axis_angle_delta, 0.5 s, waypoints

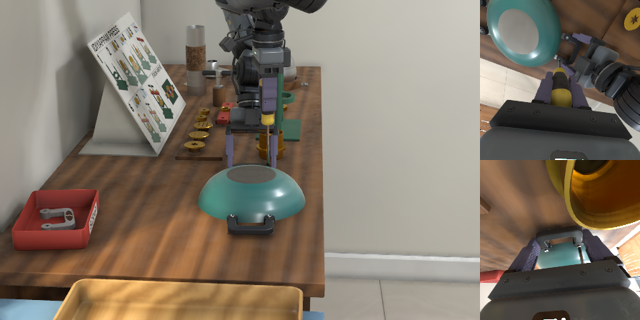R 72 -102 22, 26 42 -87, -86 52 0, 85. L 57 -62 170, 0 1 -100, -36 -93 -1, 30. Base. Camera 910 1319 643, -46 -81 -35, -87 50 -1

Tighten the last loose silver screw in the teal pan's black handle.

right position: 0.0 0.1 0.0; rotation: 0.59 0.80 0.11 0.3; gripper: 7.5
left position: -0.2 0.2 -0.1; rotation: 0.00 0.00 -1.00 62.1; gripper: 0.0
base: 0.0 0.0 0.0
